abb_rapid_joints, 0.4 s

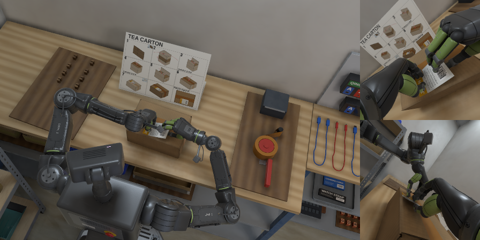R joints 36 48 -26 107 128 -54 -57, 435 -99 140, 11 76 -64, 10 63 77, 20, tips 15 28 124, 23 62 125, 6 62 125, -10 41 63, -22 39 57. L joints 100 18 -87 113 64 -91 94, 440 -25 120, 1 -5 -100, -100 4 -1, 16, tips 16 -34 122, 21 -64 124, 4 -67 124, -12 -69 121, -27 -71 109. Torso joints 305. Base. Camera -359 -306 1582, 51 10 -85, 30 -95 7
T_ROB_R: MoveAbsJ [35.7,48.4,-26.5,107.5,128.3,-53.8,-57.2], vmax, fine, tool0;
T_ROB_R: g_MoveTo 19.5;
T_ROB_R: Set_thumb [15.4,27.7,124.3];
T_ROB_R: Set_index [23.4,62.4,125.2];
T_ROB_R: Set_middle [6.4,62.0,125.1];
T_ROB_R: Set_ring [-10.0,40.7,63.2];
T_ROB_R: Set_little [-21.7,38.9,57.4];
T_ROB_L: MoveAbsJ [100.3,18.0,-86.8,113.2,63.6,-91.2,93.6], vmax, fine, tool0;
T_ROB_L: g_MoveTo 16.2;
T_ROB_L: Set_thumb [16.2,-34.0,122.0];
T_ROB_L: Set_index [20.6,-63.8,124.3];
T_ROB_L: Set_middle [4.2,-66.6,123.7];
T_ROB_L: Set_ring [-12.3,-68.9,121.5];
T_ROB_L: Set_little [-27.2,-71.1,109.0];
Set_torso [305.3];
Set_base [0.0,0.0,0.0];

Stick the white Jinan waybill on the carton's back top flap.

T_ROB_R: MoveAbsJ [34.0,50.1,-23.7,106.3,130.7,-56.5,-59.0], vmax, fine, tool0;
T_ROB_R: g_MoveTo 17.0;
T_ROB_R: Set_thumb [15.3,30.8,124.2];
T_ROB_R: Set_index [23.4,62.5,125.1];
T_ROB_R: Set_middle [6.4,62.1,125.0];
T_ROB_R: Set_ring [-10.0,40.7,65.2];
T_ROB_R: Set_little [-21.3,38.8,60.0];
T_ROB_L: MoveAbsJ [99.8,18.0,-87.3,113.4,63.5,-91.1,93.8], vmax, fine, tool0;
T_ROB_L: g_MoveTo 30.3;
T_ROB_L: Set_thumb [15.2,-23.4,125.0];
T_ROB_L: Set_index [20.7,-70.3,126.2];
T_ROB_L: Set_middle [4.3,-69.0,125.6];
T_ROB_L: Set_ring [-12.4,-69.2,121.5];
T_ROB_L: Set_little [-27.2,-70.9,109.0];
Set_base [0.0,-0.1,0.0];
